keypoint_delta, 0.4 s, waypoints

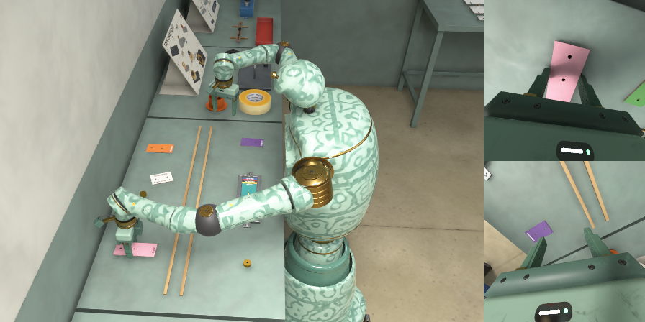R -60 1090 1650, 1 100 1, -92 0 39, 73. L -351 1235 1048, 0 100 0, 6 0 100, 54. Base. Camera 1251, 1 64 77, 100 -1 0

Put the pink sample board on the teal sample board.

R500499500 L549437532484501489513501510 B500500499
